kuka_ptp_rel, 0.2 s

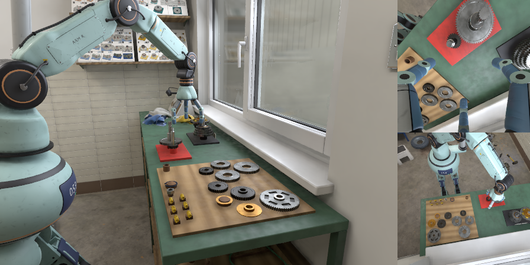R joints -34 43 73 -4 57 15, 494 344 170, 0 1 -100, 93 36 0, 118, tips 0 -67 147, 58 33 147, -58 33 147. Torso joints 280. Base. Camera 257 -753 403, 25 93 -26, 97 -26 -2

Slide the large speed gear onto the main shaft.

PTP_REL {A1 5.31, A2 0.36, A3 -1.37, A4 0.64, A5 0.42, A6 -1.65}
GRIP(117.9)
